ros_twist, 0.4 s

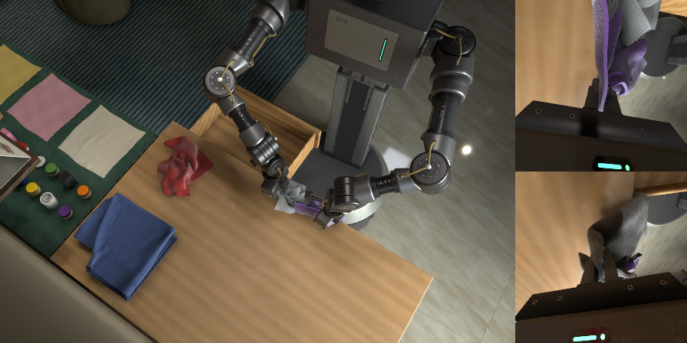R 523 -63 904, 2 19 -98, -100 -2 -2, 11. L 537 111 904, -2 -18 -98, -98 18 -1, 9. Base. Camera 1170 251 2482, -39 -24 -89, -48 88 -3

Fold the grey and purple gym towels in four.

right_twist: {linear: {x: 0.065, y: -0.005, z: -0.077}, angular: {x: 0.01, y: 0.20, z: 0.00}}
right_gripper: {position: 0.006}
left_twist: {linear: {x: 0.066, y: -0.004, z: -0.078}, angular: {x: 0.00, y: 0.20, z: 0.01}}
left_gripper: {position: 0.005}
cmd_vel: {linear: {x: 0.000, y: 0.000}, angular: {z: 0.000}}
